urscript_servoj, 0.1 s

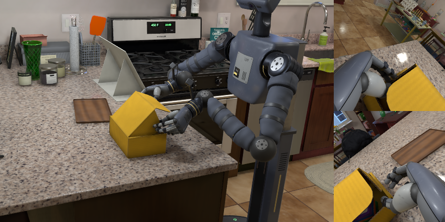R joints 38 41 -63 132 -6 -86 144, 522 -105 120, 64 57 -51, 63 -77 -7, 26, tips 15 27 124, 24 70 125, 6 67 125, -10 41 61, -22 40 56. L joints 32 31 -56 126 -17 -97 149, 547 131 116, 81 -38 -44, -36 -92 14, 2, tips 15 -36 124, 24 -53 126, 6 -53 124, -10 -43 57, -22 -41 52. Torso joints 756. Base. Camera 1084 1506 735, -36 -86 -35, -93 36 6
servoj([0.6691, 0.7187, -1.0956, 2.3042, -0.1070, -1.5015, 2.5129]) # right
rq_move(185) # right
set_thumb([0.015, 0.027, 0.124]) # right
set_index([0.024, 0.070, 0.125]) # right
set_middle([0.006, 0.067, 0.125]) # right
set_ring([-0.010, 0.041, 0.061]) # right
set_little([-0.022, 0.040, 0.056]) # right
servoj([0.5639, 0.5401, -0.9751, 2.1923, -0.2958, -1.6954, 2.6021]) # left
rq_move(250) # left
set_thumb([0.015, -0.036, 0.124]) # left
set_index([0.024, -0.053, 0.126]) # left
set_middle([0.006, -0.053, 0.124]) # left
set_ring([-0.010, -0.043, 0.057]) # left
set_little([-0.022, -0.041, 0.052]) # left
set_torso([0.756])
set_base([0.000, 0.000, 0.0000])

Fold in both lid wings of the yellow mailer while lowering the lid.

servoj([0.7612, 0.8387, -1.0529, 2.3260, 0.1407, -1.3981, 2.3358]) # right
rq_move(187) # right
set_index([0.024, 0.067, 0.125]) # right
set_middle([0.007, 0.067, 0.125]) # right
set_ring([-0.010, 0.041, 0.063]) # right
set_little([-0.022, 0.040, 0.057]) # right
servoj([0.5646, 0.5390, -0.9767, 2.1881, -0.2914, -1.6905, 2.5996]) # left
rq_move(255) # left
set_thumb([0.017, -0.042, 0.122]) # left
set_index([0.022, -0.045, 0.123]) # left
set_middle([0.006, -0.051, 0.124]) # left
set_ring([-0.010, -0.042, 0.057]) # left
set_little([-0.021, -0.041, 0.052]) # left
set_base([0.000, 0.000, 0.0001])
